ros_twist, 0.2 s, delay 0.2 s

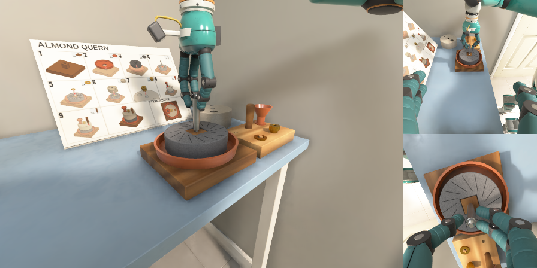R 485 -219 936, 0 0 -100, 100 -8 0, 18, tips 0 -18 146, 12 17 147, -12 17 147. L 454 143 1131, 7 -83 -56, -100 -8 0, 126, tips 0 75 145, 12 -74 147, -12 -74 147. Base. Head -31 22. Camera 182 -48 1004, 80 -48 -37, -51 -86 0

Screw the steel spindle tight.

right_twist: {linear: {x: -0.001, y: -0.005, z: -0.002}, angular: {x: -0.04, y: 0.02, z: 2.06}}
right_gripper: {position: 0.018}
right_thumb: {thumb_x: 0.000, thumb_y: 0.000, thumb_z: 0.000}
right_index: {index_x: 0.000, index_y: 0.000, index_z: 0.000}
right_middle: {middle_x: 0.000, middle_y: 0.000, middle_z: 0.000}
left_twist: {linear: {x: 0.000, y: 0.000, z: 0.000}, angular: {x: 0.00, y: 0.00, z: 0.00}}
left_gripper: {position: 0.126}
left_thumb: {thumb_x: 0.000, thumb_y: 0.000, thumb_z: 0.000}
left_index: {index_x: 0.000, index_y: 0.000, index_z: 0.000}
left_middle: {middle_x: 0.000, middle_y: 0.000, middle_z: 0.000}
cmd_vel: {linear: {x: 0.000, y: 0.000}, angular: {z: 0.00}}
head: {pan: 0.00, tilt: 0.00}
